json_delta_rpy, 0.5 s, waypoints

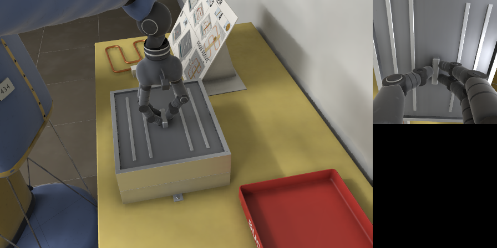R 628 -125 952, 0 0 -100, -96 -28 1, 7, tips 0 -14 176, 15 15 178, -15 16 178. Camera 795 -886 1580, -11 75 -65, 99 10 -5

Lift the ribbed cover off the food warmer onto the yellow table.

{"arm": {"position": {"x": 5.9, "y": 2.0, "z": 38.2}, "rotation": {"roll": 0.0, "pitch": -0.1, "yaw": 0.0}, "grip": 0.00, "thumb": {"thumb_x": 0.0, "thumb_y": 31.8, "thumb_z": -18.5}, "index": {"index_x": 0.0, "index_y": -27.5, "index_z": -12.6}, "middle": {"middle_x": 0.0, "middle_y": -27.5, "middle_z": -12.7}}}
